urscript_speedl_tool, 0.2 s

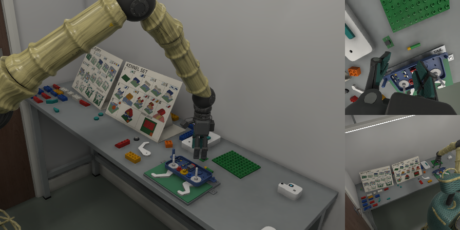R 131 699 1152, -1 100 0, 2 0 -100, 68. Base. Camera 781, 1 43 90, 100 -3 0

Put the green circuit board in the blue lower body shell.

speedl(in_tool([0.051, -0.084, 0.016, -0.01, 0.00, 1.17]), a=5)
rq_move(101)
set_base([0.000, 0.000, 0.00])
